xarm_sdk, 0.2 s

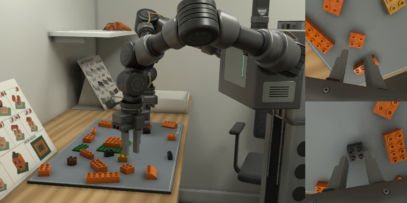R 440 -180 839, 0 0 -100, 7 -100 0, 30. L 550 250 866, 0 0 -100, -85 -53 0, 30. Base. Camera 668 1331 1242, -16 -97 -20, -99 16 2
right.set_servo_cartesian([439.7, -180.0, 839.1, -179.9, 0.1, 3.8])
right.set_gripper_position(228)
left.set_servo_cartesian([549.9, 249.7, 866.0, -179.8, -0.1, -58.1])
left.set_gripper_position(228)
base.move(0.0, 0.0, 0.0)

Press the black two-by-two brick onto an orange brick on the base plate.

right.set_servo_cartesian([439.8, -180.0, 830.0, -180.0, 0.1, 3.3])
